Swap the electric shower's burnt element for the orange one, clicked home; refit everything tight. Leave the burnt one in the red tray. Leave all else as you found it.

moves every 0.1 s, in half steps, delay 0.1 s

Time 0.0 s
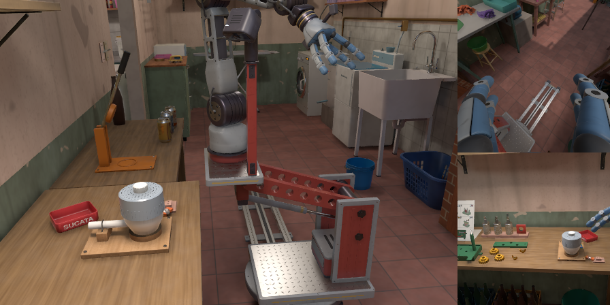C521 R577535511551566445428498431126t518426647i518574647m482574647r482426647e487482618

hold
R500486500t500504500i500496500m500496500r500504500
R500462500t500507500i500493500m500493500r500507500
R500432500t500510500i500490500m500490500r500510500
R499408501t500510500i500490500m500490500r500510500
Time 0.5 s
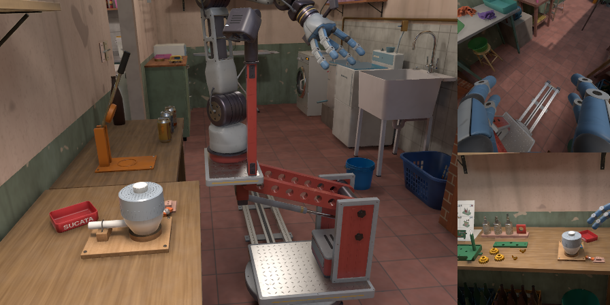C521 R577528511551566445428498431117t518433647i518566647m482566647r482434647e486482618

R492410500501504499500t500509500i500490500m500490500r500510500
R482430495503508497500t500507500i500489500m500489500r500511500
R455470486509522495500t500505500i500489500m500489500r500511500
R420514478516538491500t500505500i500489500m500489500r500511500
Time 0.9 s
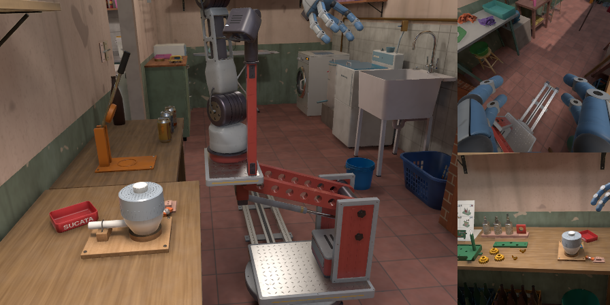C521 R573514510548567443423501436094t518443647i518554647m482554647r482446647e486483620

R398544471519550488500t500506500i500489500m500489500r500511500
R392554471522554488500t500507500i500489500m500489500r500511500
R392556471522554488500t500508500i500489500m500489500r500511500
R391558469522554488500t500509500i500489500m500489500r500511500
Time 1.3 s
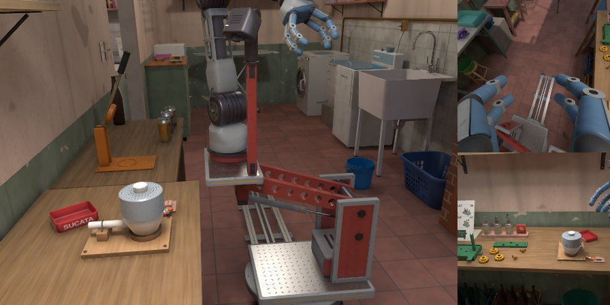C521 R551524504533572439406516469073t518451647i518541647m482541647r482459647e486483625

R393558468522554488500t500509500i500488500m500488500r500512500
R394558469522554488500t500509500i500488500m500488500r500512500
R394558469522554488500t500509500i500494500m500494500r500506500
R393558468522554488500t500510500i500495500m500495500r500505500
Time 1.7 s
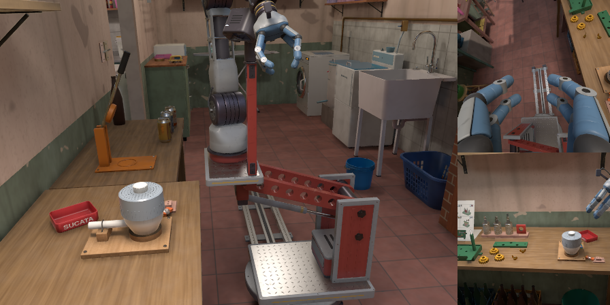C521 R529536498517579441404527509050t518463647i518528647m482528647r482472647e491483624

R393560468522554488500t500510500r500503500
R393560468522554488500t500506500
R393560468522554488500t500506500i500498500m500498500
R394560467523554490500t500504499i500494499m500494499r500506499
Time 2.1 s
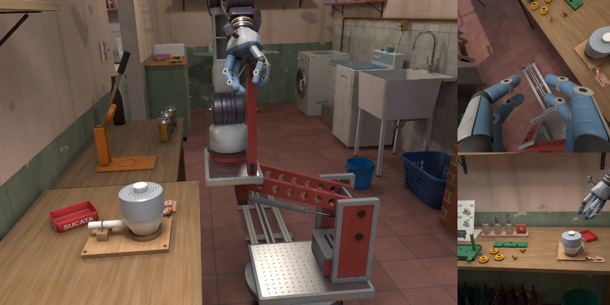C521 R506548492504587451418531548038t518472647i518526647m482526647r482475647e496482615

R394560467523554490500i500499500m500499500r500500499
R393560468522554488500t500501500
R393560468520554490500i500502500m500502500r500498500
R393560468520554490500
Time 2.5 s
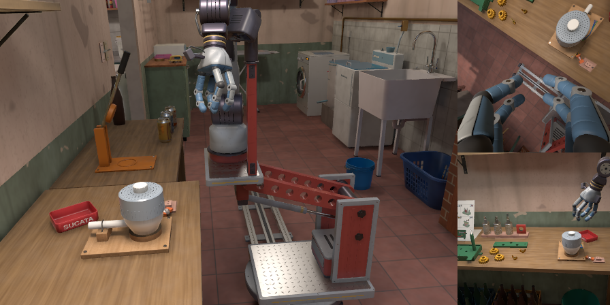C521 R484560486496594465445527579033t518475647i518524647m482524647r482475646e496481598

R393560468522554488500
R393560468522554488500
R393560468522554488500
R393562468522552488500
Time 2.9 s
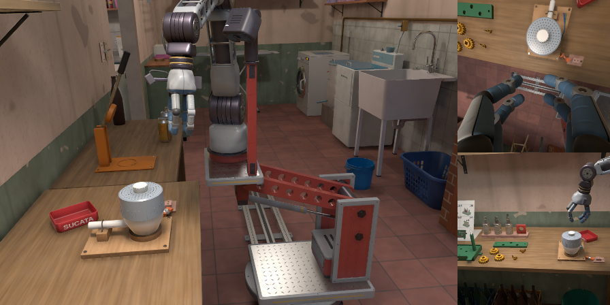C521 R462573479494598483482516597034t518475647i518525647m482525647r482475646e489485577

R398558471520550490500
R408552473519544491500
R427540479515536492500
R447532483509526495500
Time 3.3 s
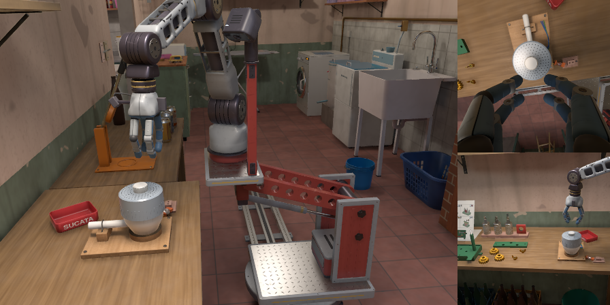C521 R443583474499600498515502599034t518475647i518525647m482525647r482475646e477494559

R471516491506516497500
R487508495
hold
hold
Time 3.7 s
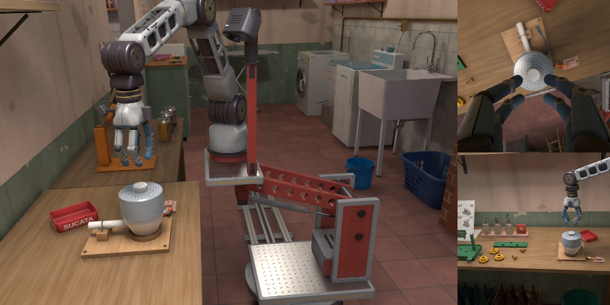C521 R439586473500600500522500598034t518475647i518525647m482525647r482475646e475497555

R500514500
R500530500
R500546500
R500550500
R500552500
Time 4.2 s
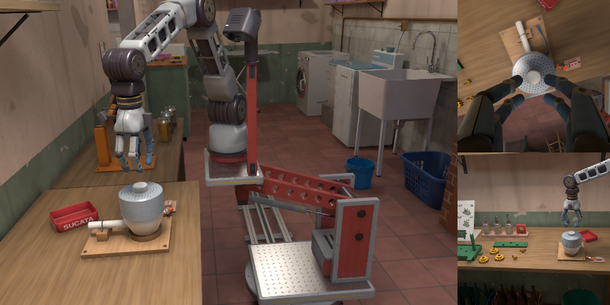C521 R439592473500600500522500598034t518475647i518525647m482525647r482475646e474498553

R500548500
R500540500
R500530500
R500516500
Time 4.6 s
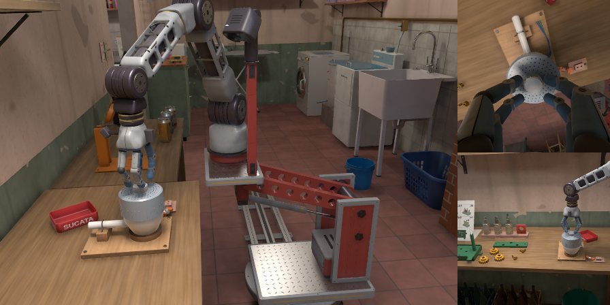C521 R439602473500600500522500598034t518475647i518525647m482525647r482475646e473500551

hold
hold
hold
R500506500t500504500i500496500m500496500r500503500
R500512500t500508500i500493500m500493500r500507500
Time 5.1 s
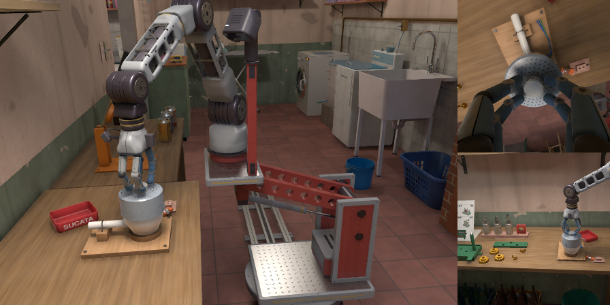C521 R439603473500600500522500598034t518475647i518525647m482525647r482475646e472500550

R500510500t500506500i500490500m500490500r500510500
Rt500506500i500495500m500495500r500505500
Rt500505500i500495500m500495500r500505500
Rt500506498i500492497m500491497r500508497
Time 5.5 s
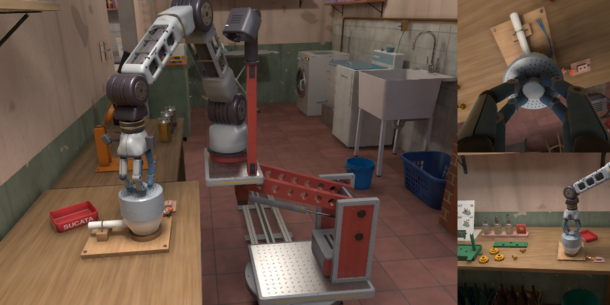C521 R439604473500600500522500598019t518482647i518517647m482517647r482482647e472500550

Rt500516492i500476488m500476488r500523489
R500500500500496500500t500523488i500467481m500466481r500532482
R500500500500478500500t500519490i500473485m500472485r500527486
R500498500500456500500i500474486r500526487
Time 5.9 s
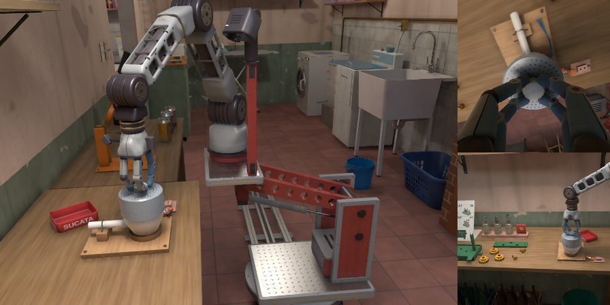C521 R439605473500600500516500599011t520487645i518514645m482513645r482486645e472500550

R500498500500426500500i500474487m500475487
R499496499499402501500t498515493
R499496499499390501500
R500496497500386500500
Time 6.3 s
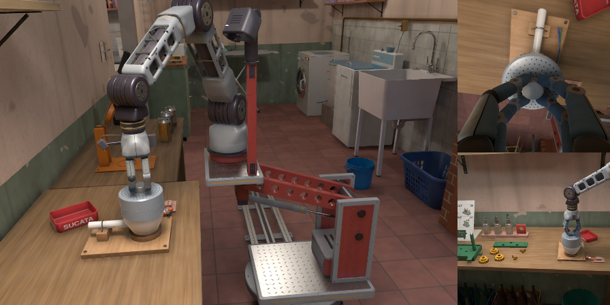C521 R439605474500600500456500590010t522488645i518514645m482511645r482486645e472500550

R500496497500386500500t497514493i500475488m500479488r500524488
R500496497499388499500i500476488m500479489r500523489
R500496497499388499500t497513494i500477489m500480490r500522490
R500496497500388500500
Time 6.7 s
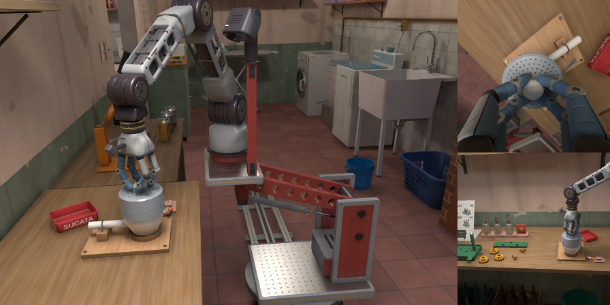C521 R439605473500600500405500532010t522488645i518514645m482511645r482486645e472500550

R503496497500388500500m500481490r500521490
R503496497500388500500t497512494i500478490
R503496497499390499500
R504496499499390499500t497512495m500482491r500520491
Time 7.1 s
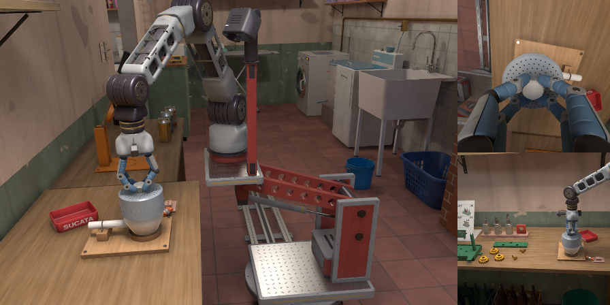C521 R439605473500600500411500455011t522488645i518514645m482511645r482486645e472500550

R504496499500388500500i500479490
R503496500500388500500
R503496500501388499500t497511495i500479491r500519491
R504496502501388499500i500480491m500483492r500518492
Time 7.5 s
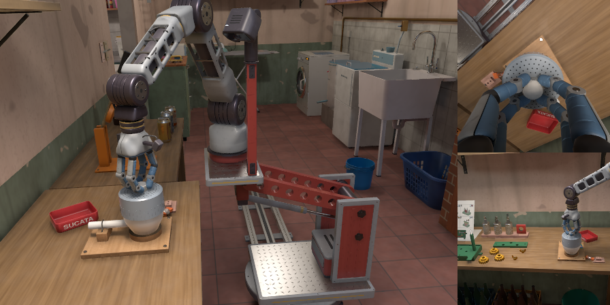C521 R439604473500600500469500405011t522488645i518514645m482511645r482486645e472500550

R504498502500388500500t497510495i500481491m500484492
R504498502500390500500i500481492r500517492
R503498503500390500500i500482492m500485492
R503498503501388499500
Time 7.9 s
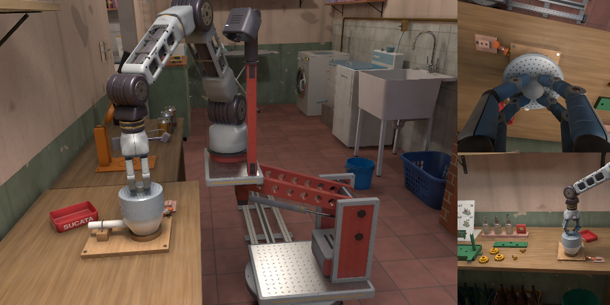C521 R439604473500600499545500411011t521488645i518514645m482511645r482486645e472500550

R503498503501388499500
R503498503501388501500i500480491m500483492r500518492
R500498503500390500500
R500496503500390500500
